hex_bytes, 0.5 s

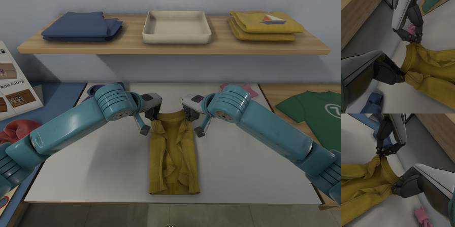R 70 443 359, 0 99 15, -55 -13 82, 0, tips 14 40 124, 22 44 123, 5 51 126. L -60 442 364, 0 99 16, -55 13 -82, 0, tips 14 -37 125, 20 -48 125, 4 -49 126. Base. Head 0 50. Camera 564, 0 76 65, 100 0 0

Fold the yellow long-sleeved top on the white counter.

8E36A1765775794790FE68008008008008008008008008008E895A75786B7AF879FFF800800800800800800800800800800800800800800
